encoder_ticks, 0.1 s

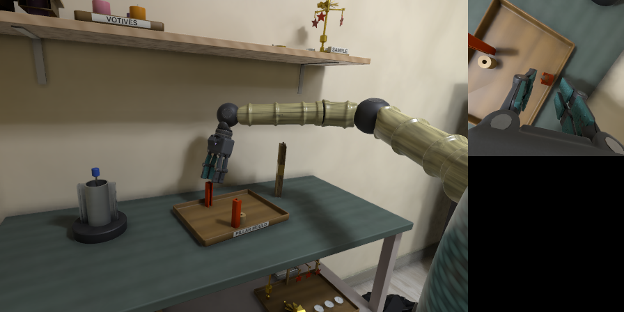R joints 107 47 72 84 116 75 -56, 853 -266 120, 1 30 -95, 100 -3 0, 45. Torso joints 632. Base. Camera 205 369 453, 63 -73 -27, -74 -67 5
3260,2583,2865,3005,3370,2904,1412,45,632,0,0,2048

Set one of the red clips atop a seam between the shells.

3245,2585,2858,3014,3361,2880,1415,34,632,0,0,2048
